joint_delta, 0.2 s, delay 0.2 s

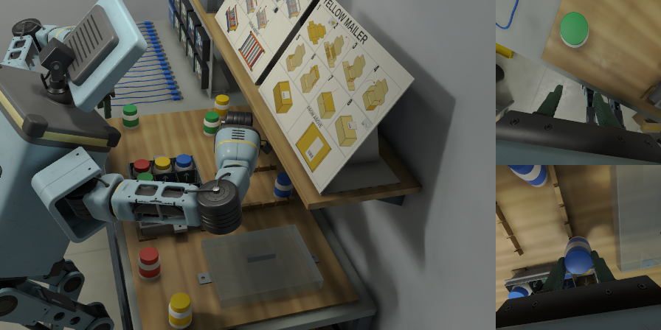R joints 136 56 -100 108 -79 93 -109, 482 -294 136, -1 -1 -100, -34 -94 1, 46. L joints 125 64 -82 138 102 -97 -110, 349 251 128, 1 0 -100, -9 -100 0, 57. Torso joints 387. Base. Camera -316 -1271 1208, 51 59 -62, 79 -60 8

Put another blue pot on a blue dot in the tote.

R537451526589558506641490 L499500499501499501500500 B500500500
